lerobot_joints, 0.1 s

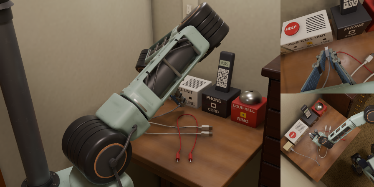R joints -10 61 58 102 70 -54 101, 508 448 59, 57 23 -79, 37 -93 -1, 14. Torso joints 329. Camera -122 -553 707, 37 81 -46, 89 -45 -7
{"j1.pos": -9.7, "j2.pos": 60.8, "j3.pos": 57.7, "j4.pos": 102.3, "j5.pos": 70.3, "j6.pos": -53.6, "j7.pos": 101.2, "grip.pos": 10, "t1.pos": 329.0}

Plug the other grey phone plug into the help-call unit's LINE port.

{"j1.pos": -9.9, "j2.pos": 61.0, "j3.pos": 57.6, "j4.pos": 101.5, "j5.pos": 70.7, "j6.pos": -53.5, "j7.pos": 100.5, "grip.pos": 6, "t1.pos": 329.0}
